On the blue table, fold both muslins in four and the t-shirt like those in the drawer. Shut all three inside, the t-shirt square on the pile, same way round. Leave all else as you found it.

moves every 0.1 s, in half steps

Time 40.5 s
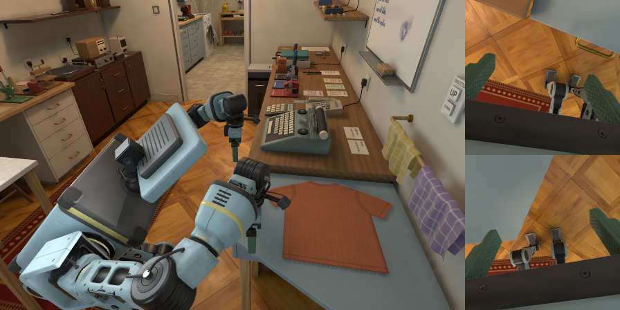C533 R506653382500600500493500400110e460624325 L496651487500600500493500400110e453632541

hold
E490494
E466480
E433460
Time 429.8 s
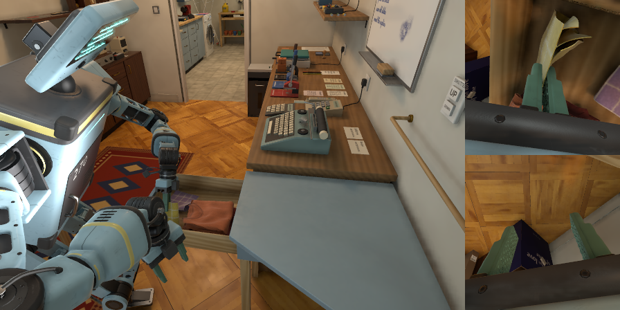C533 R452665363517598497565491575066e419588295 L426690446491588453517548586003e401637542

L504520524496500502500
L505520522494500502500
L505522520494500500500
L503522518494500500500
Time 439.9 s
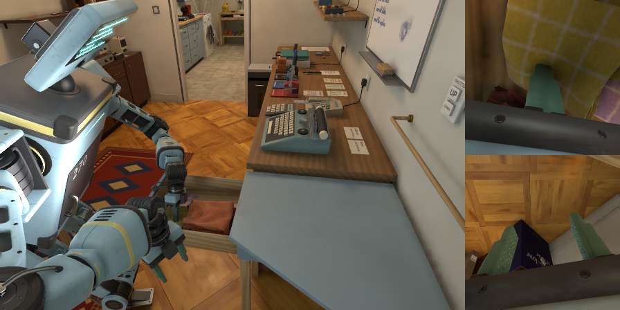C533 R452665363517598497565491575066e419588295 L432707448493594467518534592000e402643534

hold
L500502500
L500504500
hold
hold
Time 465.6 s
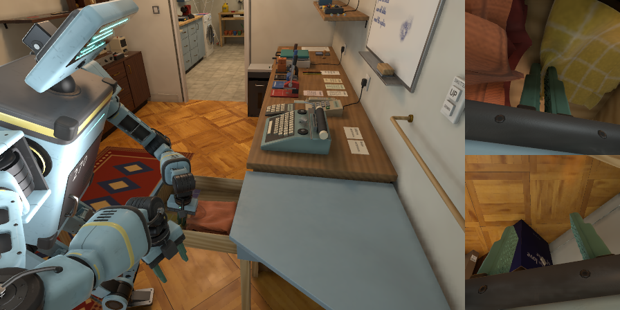C533 R452665363517598497565491575066e419588295 L439708446483599502402483511002e408652511

hold
hold
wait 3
L498504502500500498510
L494504502500498496515
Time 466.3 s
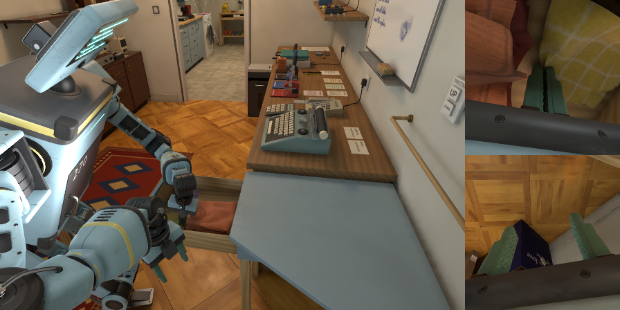C533 R452665363517598497565491575066e419588295 L439708446483599501402483511003e408652511

L494504502500498494500
L496506502500500496506
L492504501500500498500
L492506501500500496505
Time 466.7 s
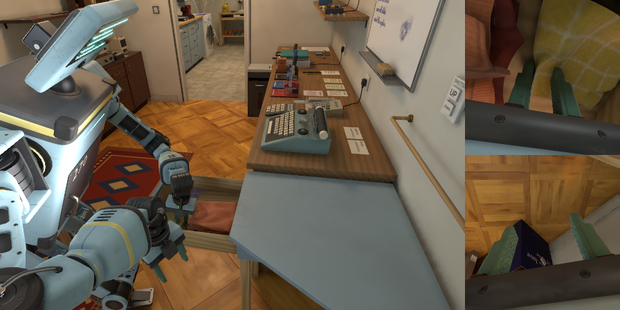C533 R452665363517598497565491575066e419588295 L438708446487599501401487510023e407652512

L490504503e497498510
L492504503500500498505
L492504501500500498500
L492504501500500498505
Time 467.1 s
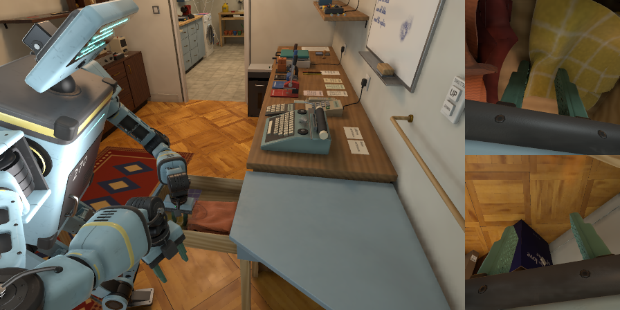C533 R452665363517598497565491575066e419588295 L437708446490599501401490510033e406652514

L492504501500500498500
L494504502500500498505
L492504501500500498500
L492504501500500496500
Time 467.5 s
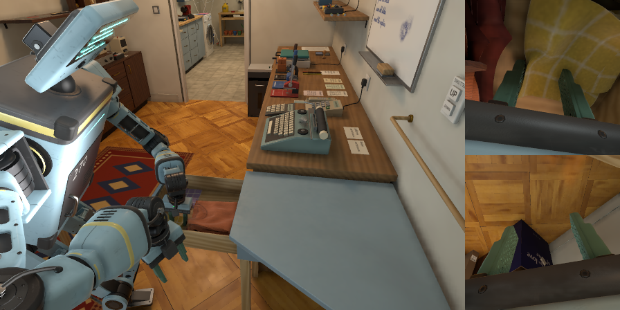C533 R452665363517598497565491575066e419588295 L435708446492600501401492510043e405652515

hold
L496504502
L498504502
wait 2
L498504502500500496500
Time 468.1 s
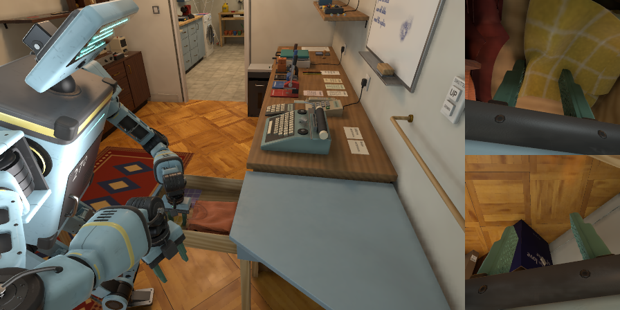C533 R452665363517598497565491575066e419588295 L435708446494600500401494510043e404652515

L498504502498500494500
L498504502500500496500
hold
hold
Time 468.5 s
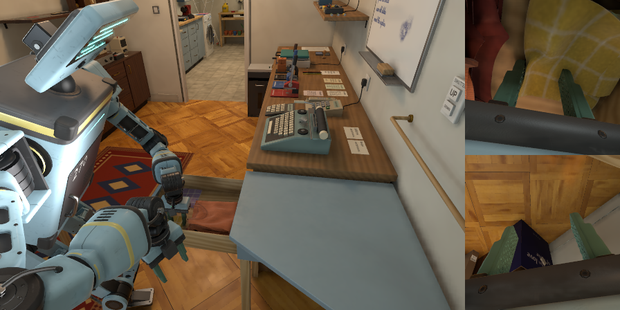C533 R452665363517598497565491575066e419588295 L435708446497600500401497510042e403653516

L496504502500500500495
L494504502500500500490
L492504501
L492504501500500502494
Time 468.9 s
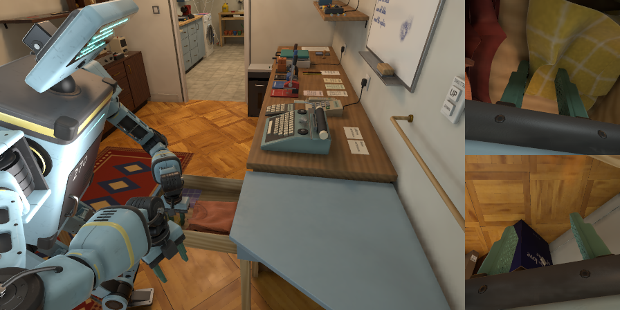C533 R452665363517598497565491575066e419588295 L434708447497600500401497510033e403653516

L492504501
L494504504500500502494
L492504503
L492504501502500502494
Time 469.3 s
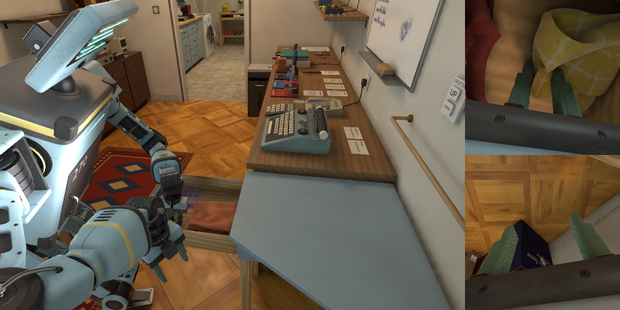C533 R452665363517598497565491575066e419588295 L433708447496600500401496510023e402653517

L492504501
L492504501500500502494
L492504501
L492504501500500504496
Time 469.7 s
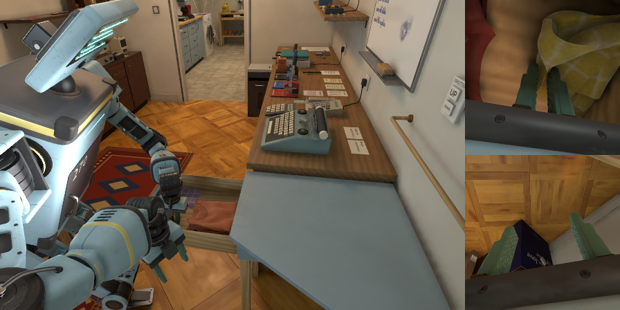C533 R452665363517598497565491575066e419588295 L431708447495600500401495511013e402653517

L492504503502500506500
L492504501502500506497
hold
L496504502500500502504
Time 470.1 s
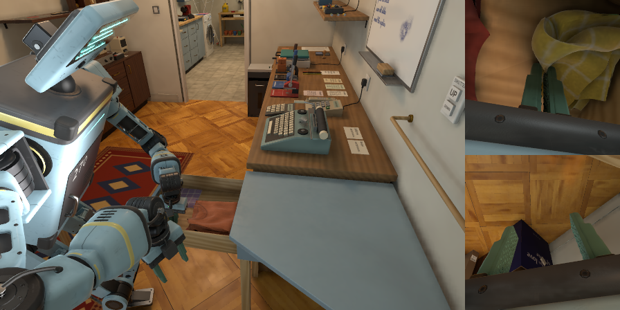C533 R452665363517598497565491575066e419588295 L430708447492600501401491510005e402653516

L498504502500500500495
L500504502500500500500
L498504502
hold
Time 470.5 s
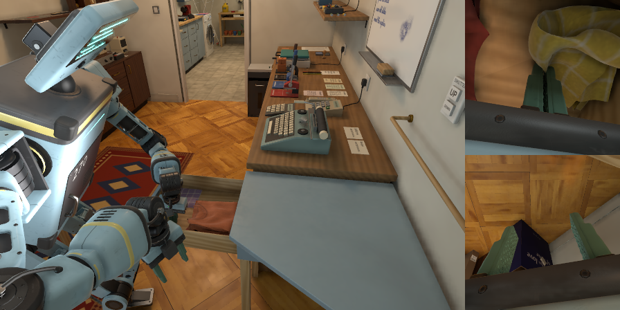C533 R452665363517598497565491575066e419588295 L430708447491600500401491511002e402653516

hold
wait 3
L498492502500500500500
L498480500498500498500
L500466498496500496500
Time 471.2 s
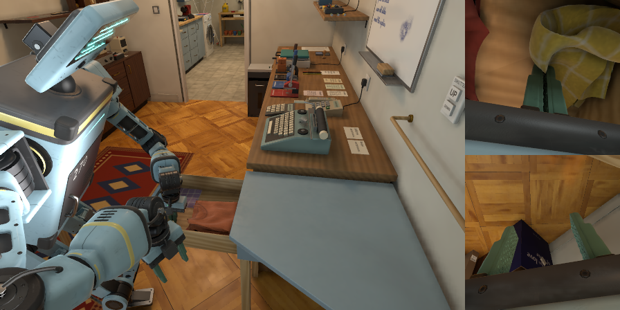C533 R452665363517598497565491575066e419588295 L430706447492600500401492511002e402653517

L498454498494500494500
L498446496492500494500
L500444496492500494500
L502444498492498496500
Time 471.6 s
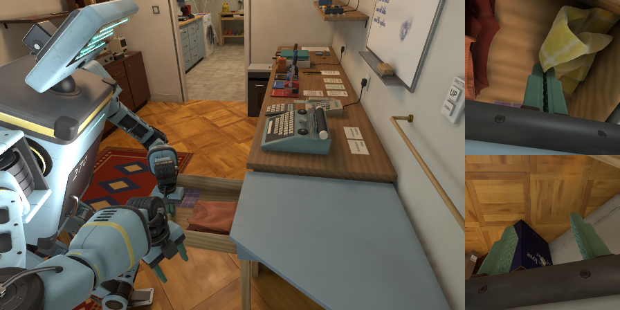C533 R452665363517598497565491575066e419588295 L430697446496600495401497511002e403651520

L502444498492498496500
L500442494488498497500
L500442494486498501500
L502442496486496501500e513484515
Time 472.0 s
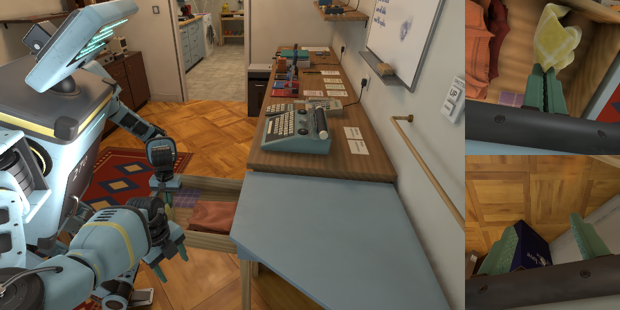C533 R452665363517598497565491575066e419588295 L430682445499599486400500509002e404650522

L504442496486496501500e525472522
L504442496486496501500e523474519
L506442496486496501500
L506442494486496501500e515482511
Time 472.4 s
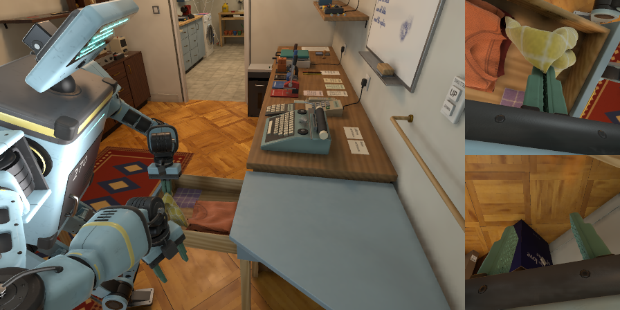C533 R452665363517598497565491575066e419588295 L431669445499597475400501506002e408645526

L506442494484496501500e523470519
L506442494484498501500e521472519
L508444497486498503500
L508444495486496501500
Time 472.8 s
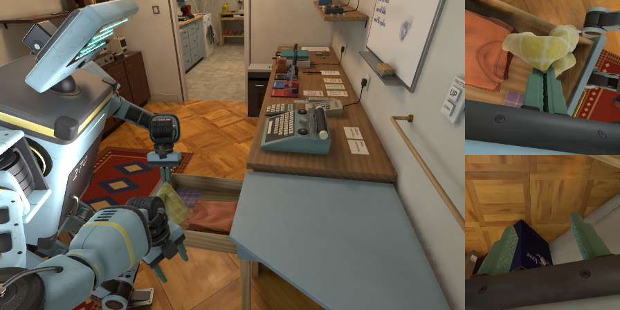C533 R452665363517598497565491575066e419588295 L432656443499593464400500504002e413639529

L508444495486496501500
L510444495486496501500
L514444495486496499500
L518444495488494499500
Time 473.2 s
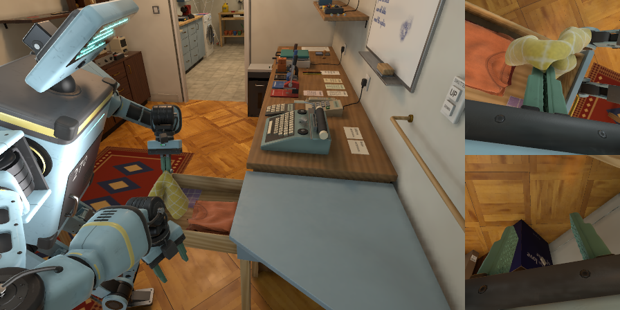C533 R452665363517598497565491575066e419588295 L435643442500589454400500500002e415636529

L520446493488494499500
L524446494488496499500
L526446494488496499500
L529446492488496499500
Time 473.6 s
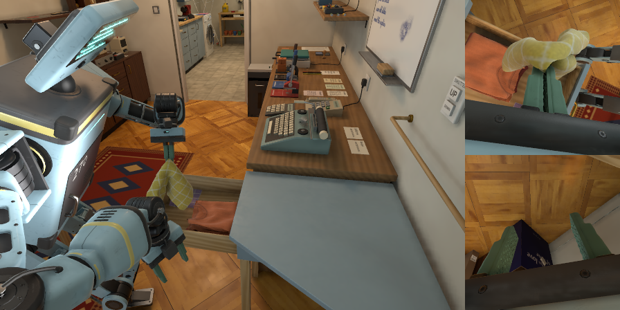C533 R452665363517598497565491575066e419588295 L440631441502585447400500497002e420633528

L531446492488494499500
L533448492488494499500
L533450492486496499500
L533452492488496499500
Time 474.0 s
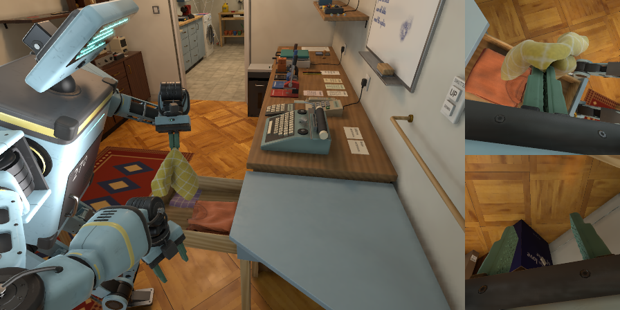C533 R452665363517598497565491575066e419588295 L447619439504579439400500493002e425629526

L533452492490494499500
L535454492490494499500
L537456492490494499500
L539458490492494498500
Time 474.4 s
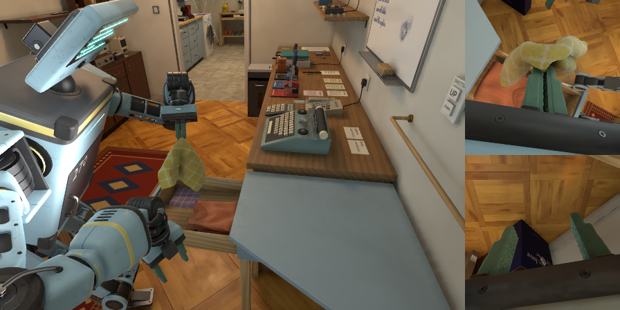C533 R452665363517598497565491575066e419588295 L454609437507574433401500489002e429624523

L541458491492494498500
L543460489492494498500
L545462489492494500500
L543464489492494500500
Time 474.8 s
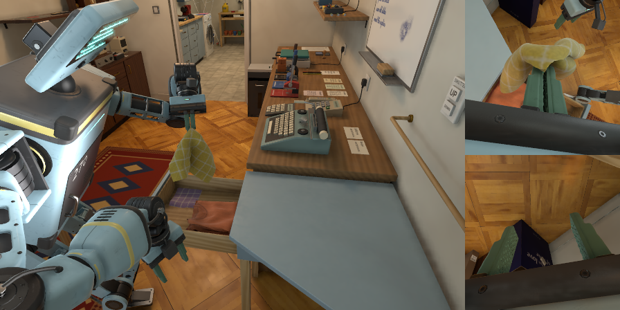C533 R452665363517598496565491575066e419588295 L464600435511570429401500485002e434619519

L539468490494494498500
L533474492496494498500
L524482494496496500500
L512492497
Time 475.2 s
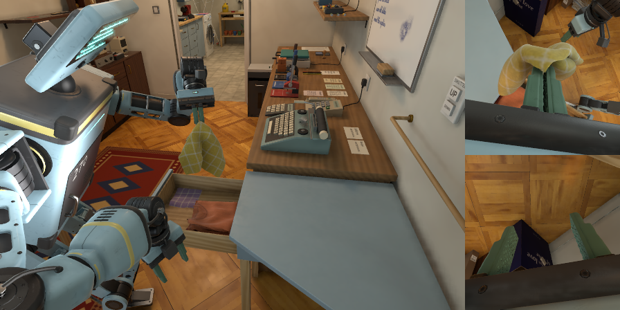C533 R452665363517598497565491575066e419588295 L471594433514567427402500481002e437616516

hold
hold
L500500500
hold
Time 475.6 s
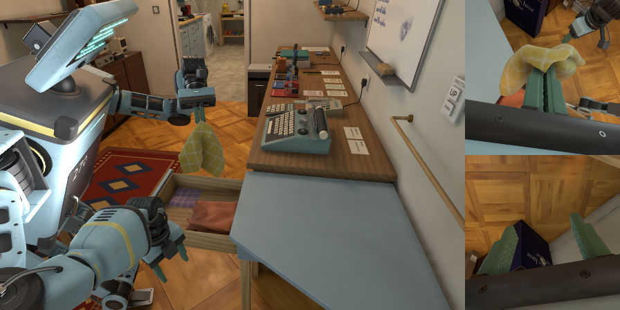C533 R452665363517598497565491575066e419588295 L471594433514567427402500481002e437616516

hold
hold
hold
hold
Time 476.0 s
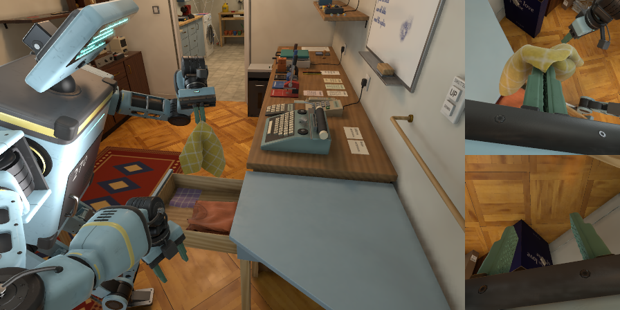C533 R452665363517598497565491575066e419588295 L471594433514567427402500481002e437615516

hold
hold
hold
hold
